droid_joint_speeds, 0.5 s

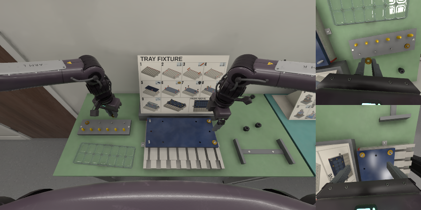R joints 108 53 -123 110 -69 4 55, 441 -256 137, 0 0 -100, -100 0 0, 110. L joints 100 44 -118 100 -68 3 130, 475 227 111, -1 1 -100, 26 97 1, 19. Torso joints 821. Base. Head 0 54. Camera 130 0 672, 58 0 -81, 0 -100 0

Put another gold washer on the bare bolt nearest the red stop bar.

[0.01, 0.00, 0.00, 0.01, -0.01, 0.01, 0.00, 0.00, -0.14, -0.67, 0.22, -0.19, -0.09, 0.02, 0.51, 1.00, -0.004, 0.000, 0.000, 0.000, 0.00, 0.00]
